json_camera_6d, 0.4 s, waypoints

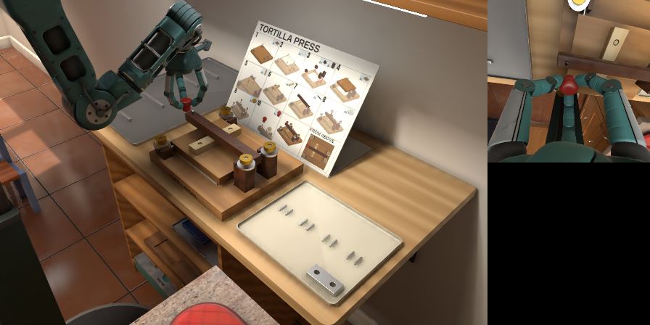R -149 -159 1130, 1 79 61, 36 56 -74, 24, tips 0 -19 151, 18 10 151, -19 11 151. Base. Camera 723, -1 -79 -61
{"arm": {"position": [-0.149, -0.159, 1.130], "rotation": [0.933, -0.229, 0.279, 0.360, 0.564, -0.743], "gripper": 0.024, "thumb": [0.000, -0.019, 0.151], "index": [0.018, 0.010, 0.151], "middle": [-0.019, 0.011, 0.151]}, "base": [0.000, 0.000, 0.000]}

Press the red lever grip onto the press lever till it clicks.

{"arm": {"position": [-0.151, -0.160, 1.131], "rotation": [0.927, -0.239, 0.290, 0.375, 0.562, -0.737], "gripper": 0.009, "thumb": [0.000, 0.000, 0.141], "index": [-0.006, -0.003, 0.136], "middle": [0.006, -0.004, 0.135]}, "base": [0.000, 0.000, 0.000]}
